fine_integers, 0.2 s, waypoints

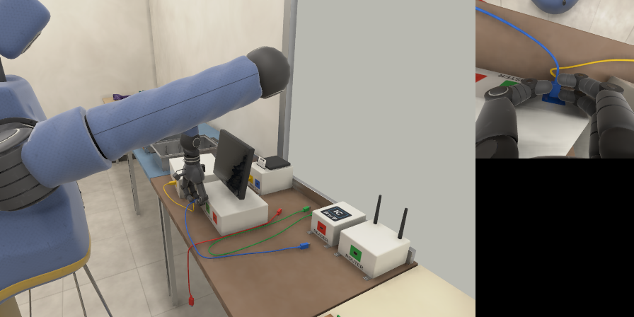R 572 83 42, 4 2 -100, -11 99 2, 8, tips 0 -16 159, 15 13 159, -15 17 160. Base. Camera 159 -929 658, 48 80 -37, 86 -52 0
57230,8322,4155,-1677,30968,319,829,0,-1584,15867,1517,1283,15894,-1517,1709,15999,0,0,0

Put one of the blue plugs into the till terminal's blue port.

57497,8225,4139,-1864,31010,328,0,0,846,14112,1517,-637,14765,-1517,-524,14722,-12,-9,2
